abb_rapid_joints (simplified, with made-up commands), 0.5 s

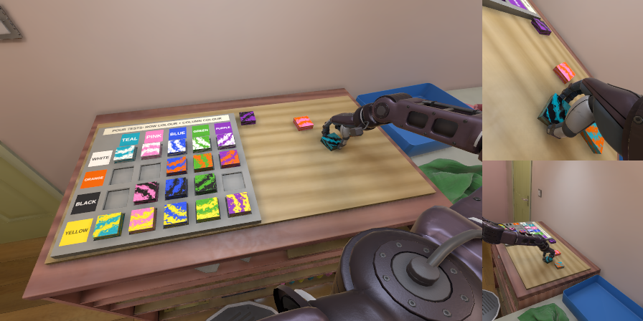R joints 75 100 -95 91 97 -34 -8, 380 -541 909, 0 0 -100, 100 -9 0, 48, tips 13 8 105, 20 69 105, 5 69 105, -8 34 55, -18 33 50. Torso joints 658. Base. Head -31 50. Camera 116 -44 1375, 56 -33 -76, -52 -86 0
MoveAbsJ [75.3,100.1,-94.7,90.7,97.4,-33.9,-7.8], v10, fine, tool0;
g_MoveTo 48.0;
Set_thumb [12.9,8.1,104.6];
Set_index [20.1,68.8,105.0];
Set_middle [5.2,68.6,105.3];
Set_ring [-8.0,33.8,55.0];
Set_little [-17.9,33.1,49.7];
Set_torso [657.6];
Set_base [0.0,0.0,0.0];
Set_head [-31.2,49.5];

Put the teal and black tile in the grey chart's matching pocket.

MoveAbsJ [76.3,101.7,-89.9,93.8,95.2,-39.6,-5.3], v60, fine, tool0;
g_MoveTo 31.6;
Set_thumb [13.8,27.0,102.1];
Set_index [18.9,58.2,104.1];
Set_middle [5.2,57.6,103.2];
Set_ring [-8.0,33.8,51.0];
Set_little [-17.0,33.1,46.5];
Set_base [-0.1,-0.1,0.0];
